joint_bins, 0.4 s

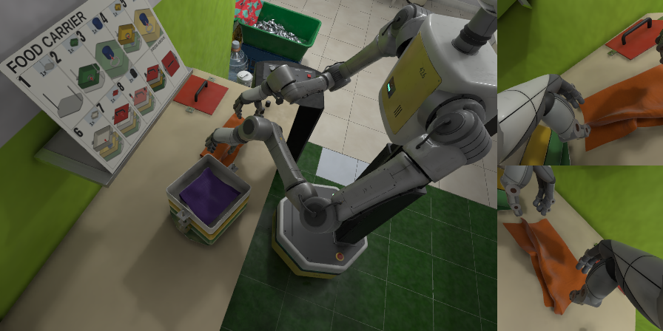R joints 13 23 -36 114 3 -80 43, 558 -157 898, -2 3 -100, 100 5 -2, 47, tips 13 20 134, 25 82 135, 7 82 135, -11 83 131. L joints 36 24 -57 97 13 -69 57, 642 36 900, 1 -4 -100, -97 23 -2, 45, tips 14 -20 134, 25 -82 135, 7 -82 135, -11 -82 132. Torso joints 861. Base. Camera 612 706 1817, -7 -55 -83, -99 -8 14

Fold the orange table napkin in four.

145 146 129 118 187 157 81 137 128 127 128 128 128 128 128 129 128 128 129 128 118 110 133 128 95 100 165 135 128 129 128 128 127 128 128 127 128 128 127 128 128 128 128 128
